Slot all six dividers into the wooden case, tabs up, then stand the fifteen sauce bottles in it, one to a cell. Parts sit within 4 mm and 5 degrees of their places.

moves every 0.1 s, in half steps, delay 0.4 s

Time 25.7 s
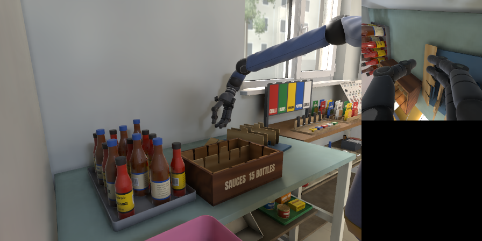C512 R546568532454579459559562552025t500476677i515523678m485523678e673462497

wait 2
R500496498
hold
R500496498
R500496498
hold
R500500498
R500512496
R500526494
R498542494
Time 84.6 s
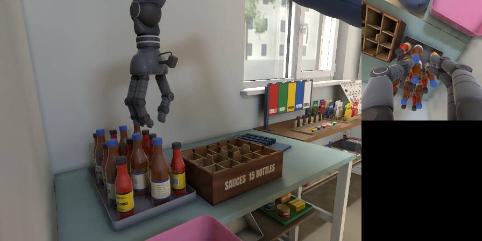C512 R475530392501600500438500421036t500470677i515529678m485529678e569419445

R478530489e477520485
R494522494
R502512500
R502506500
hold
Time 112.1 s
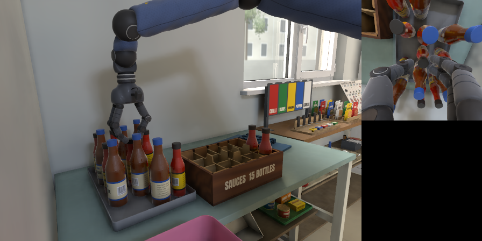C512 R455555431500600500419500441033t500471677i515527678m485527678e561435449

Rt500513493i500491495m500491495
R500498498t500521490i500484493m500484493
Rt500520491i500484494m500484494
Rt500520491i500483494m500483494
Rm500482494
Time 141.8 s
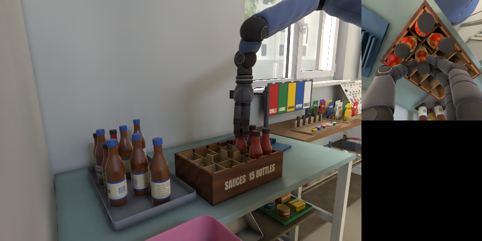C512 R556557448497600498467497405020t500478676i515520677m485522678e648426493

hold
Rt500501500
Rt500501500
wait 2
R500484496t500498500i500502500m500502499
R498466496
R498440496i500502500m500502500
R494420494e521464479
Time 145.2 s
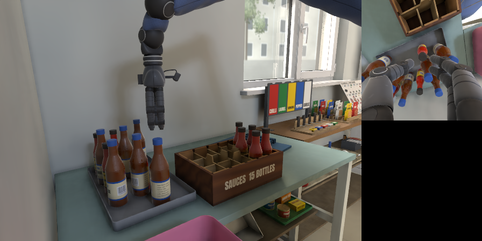C512 R479539424500600500511500401037t500469676i515529678m485529678e580416454

R500548496e478526503
R498560496502500498500e474534505
R500560496e474538509
R500552498t500504500i500496500m500495500e482536513
R502536498t500512500i500488500m500487500e488526508
R502522496i500488500e492518506
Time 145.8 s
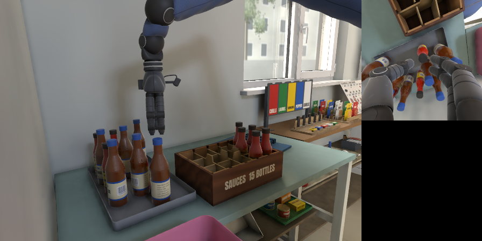C512 R479547424500600500511500401037t500469676i515529678m485529678e577420455

R500510496i500493500m500493500e494512504
Rt500505497i500497498m500496497e496508502
R500502498t500514493i500491496m500489495
Rt500522488i500484492m500482491
Rt500522489i500484493
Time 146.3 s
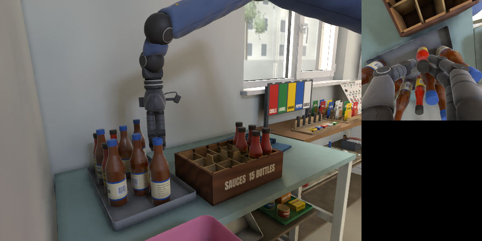C512 R478557424501600501511500401018t500479677i515519678m485520679e574425457

Rt500518492i500486495m500484494
R500494498t500515494i500489496m500487496
R500482496
R500466496t500516494i500487496m500485495
R504436498t500519492i500485495m500483494
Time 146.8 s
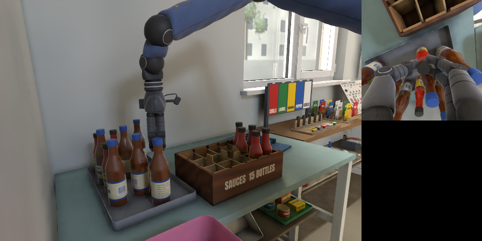C512 R478558424501600500511500401013t500482674i515517676m485518677e574426457

R508410502t500522490i500483493m500481492e530454491
R522398509500504500500t500523489i500482492m500480492e544446496
R541400518500508500500i500481492e558448506
R563420532498512500500t500523489e573460525
R578442543498514500500e582472539
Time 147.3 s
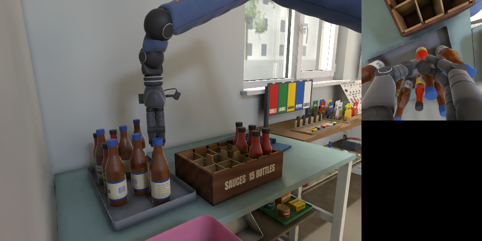C512 R479549424500600501511501401014t500482675i515517677m485518677e578419456

R590464551498516498500e588482549
R594476552500518498500e588490549
R596482550500518498500e590496549
R596482550500518498500e594498546
R598482550500518498500e596500544
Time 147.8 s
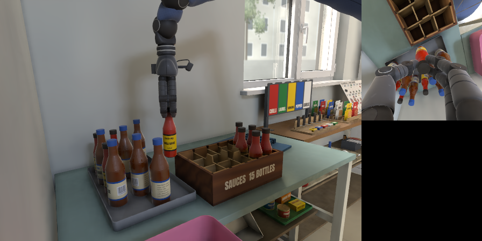C512 R493529432499600500501500400013t500482675i515517677m485518677e599408463

R598482552498518498500e598502540
R594482550498518498500e599502534
R594482550500518498500e599506532
R592482549500516498500e595508526
R584488545500514498500e589510523
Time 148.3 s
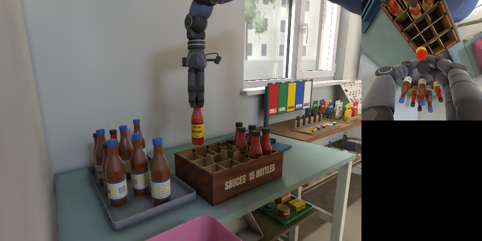C512 R519525447499600499485499401013t500482675i515517677m485518677e626407476

R563504534500512498500e563514520
R541520520500508498500e535518519
R518524507500504498500
R506520502
R500510498
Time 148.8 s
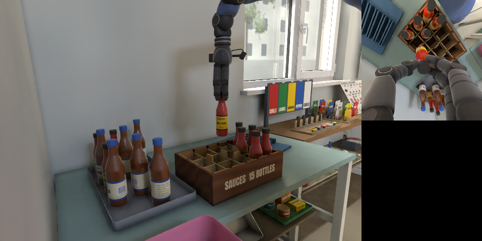C512 R543523460499600498470498405013t500482675i515517677m485518677e650410483

R502502496
R502496496
hold
hold
hold
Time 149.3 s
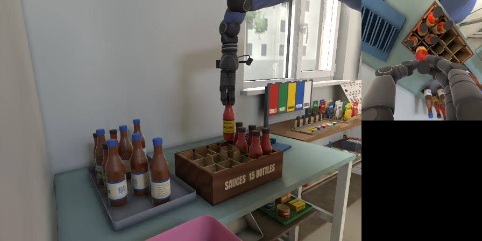C512 R547529463500600498468498405013t500482675i515517677m485518677e651412485

hold
hold
R498494496
hold
hold
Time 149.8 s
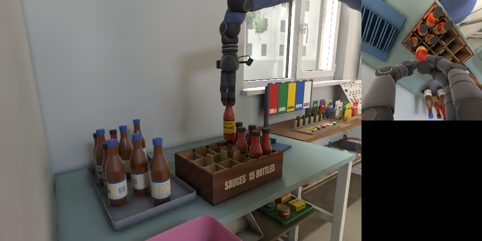C512 R547529463500600498468498405013t500482675i515517677m485518677e651412485

hold
R502502498
R502510498
R502522498m500479491
R500530496
R500540496e491522514
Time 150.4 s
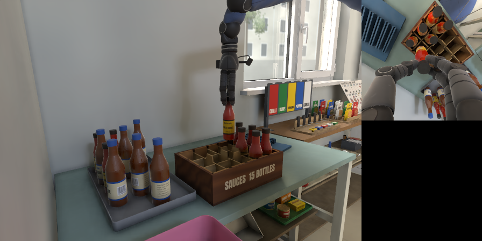C512 R547529463500600498468498405013t500482675i515517677m485518677e651413485

R500546496e489524514
R500556498e487530519
R502562498e485536521
R500560498e485536521
R500554496e487534519
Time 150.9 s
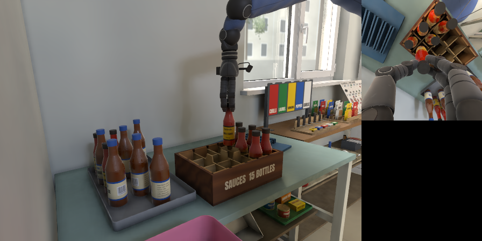C512 R547537463500600498468498405013t500482675i515517677m485518677e648417488

R500538496e491526514
R502524496
R500512498e500522512
R500506498e505528516
Re505530518
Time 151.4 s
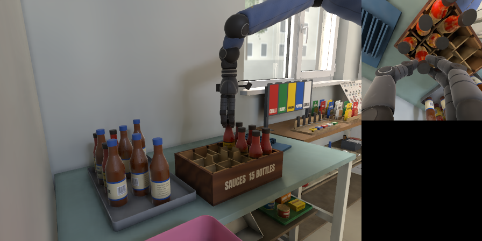C512 R547554463500600498468498405013t500482675i515517677m485518677e644425492

R500498498t500517493i500486494m500484494
R500500496t500506498i500495498m500494498e502518510
Rt500499500i500501500m500501500
Rt500498500i500502500m500502500
Rt500497500i500503500m500503500
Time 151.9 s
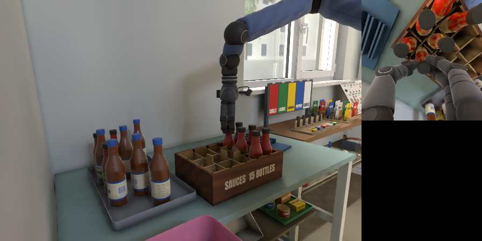C512 R547557463500600498468498405013t500482675i515517677m485518677e644430495

Rt500496500i500504500m500504500
Rt500493500i500508500m500507500
Rt500492501i500506501
Rt500493501
Rt500498501
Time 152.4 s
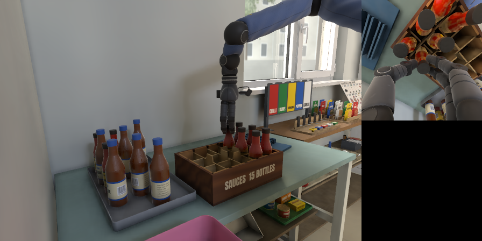C512 R547557463500600498468498405019t500478675i515520677m485521678e644431495

Ri500501500
hold
Rt500501500
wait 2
R500482498t500498500i500502500m500502500
R500466498
R498440496
R494422492e513464481
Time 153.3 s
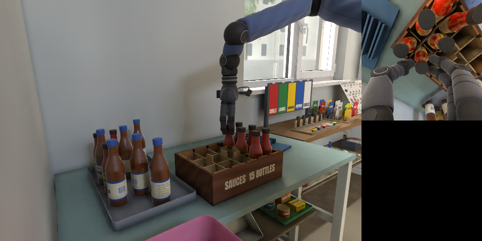C512 R547557463500600498468498405033t500471676i515527678m485527678e644431495

R473422485e491460476
R451442478e461470477
R423466469e427482477
R404484462e405490474
R394492456502500500500e395494470
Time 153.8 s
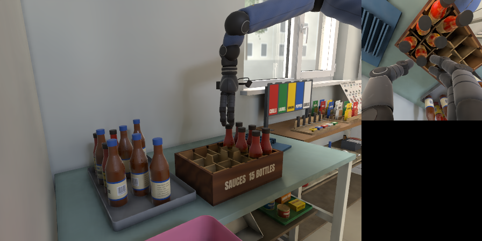C512 R546544462499600498468498405037t500469676i515529678m485529678e646423491

R396490456e397498468
R398490456e401502466
R398490456e404502462
R394492456e402504456
R396492458
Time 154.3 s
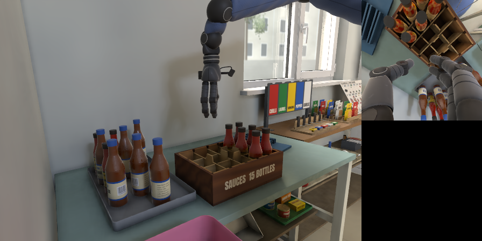C512 R523538453500600499468499405037t500469676i515529678m485529678e621419483

R396492456
R396490456502500502500
R396492458e408510439
R396492456e409510433
R396490456e409514429
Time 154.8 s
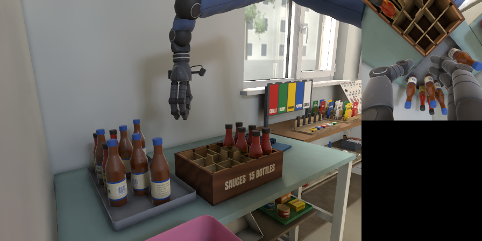C512 R496536443501600499468499405037t500469676i515529678m485529678e596420470

R396490456502500502500e409520425
R396490458e409522419
R398492458e411526413
R400492458
R408496461502500502500
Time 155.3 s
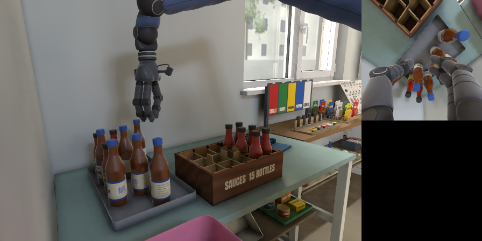C512 R468534432501600499468499405037t500469676i515529678m485529678e571422451

R429510471
R453526480
R478528491
R494522498
R502512498
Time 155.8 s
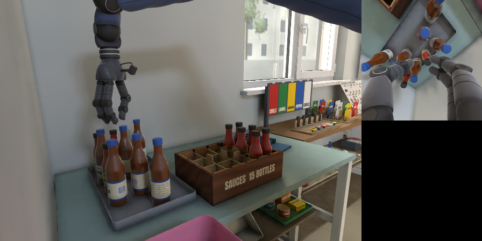C512 R442533421501600500468500405037t500469676i515529678m485529678e551429429

R504506498
hold
hold
hold
hold
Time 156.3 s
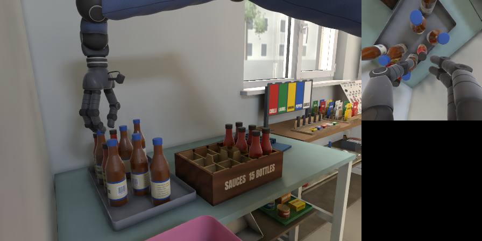C512 R437539419500600500468500405037t500469676i515529678m485529678e548433428

hold
R504498500
hold
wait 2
R502510498
R502526500
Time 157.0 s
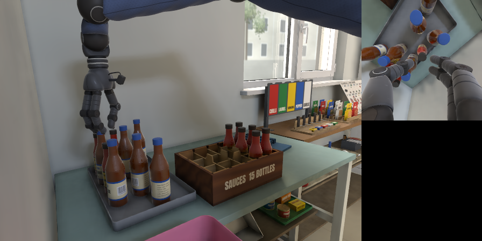C512 R438539420500600500468500405037t500469676i515529678m485529678e548433429

R502546502
R502558502
R502560500e484536507
R502552498t500504500i500496500m500497500
R502536496t500512500i500488500m500489500
R502522498
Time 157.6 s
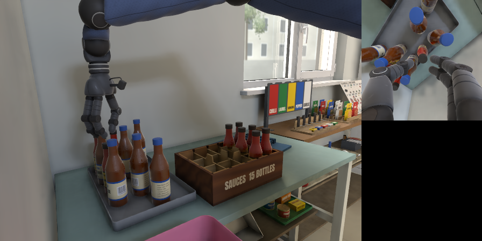C512 R438546420500600500467500405037t500469676i515529678m485529678e547439431

R500508500t500511500i500489500m500489500
R500502498t500500499i500500499m500501499
R502500498t500509495i500495497m500495497
Rt500518490i500488493m500487493
Rt500519491i500486494m500486494
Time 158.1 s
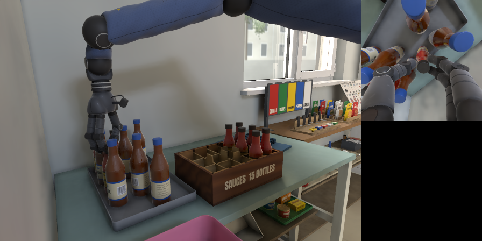C512 R438558420500600500468500405017t500480677i515519678m485520678e546443433

Rt500515494i500488496m500487496
hold
hold
R500496496
R500496496
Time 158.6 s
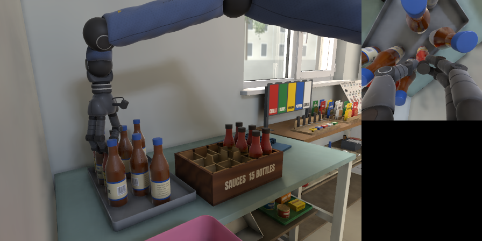C512 R438558421500600500468500405014t500482674i515517676m485520676e546443433

hold
R502496498
hold
hold
R502482498
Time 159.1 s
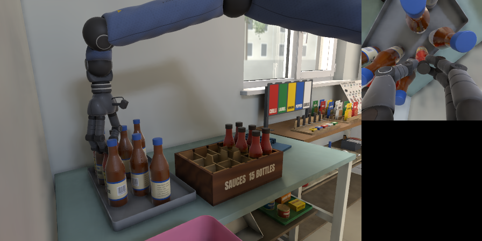C512 R438558420500600500468500405014t500482675i515518677m485519677e546443433

R502462498
R500430498t500516494i500487495m500486495
R502404498t500514494i500489496m500487495
R502386498t500517493m500483493
R502382498t500519491i500492497m500479491e506446456
R506382498t500521490m500475490e506446454
R512382498e510446456
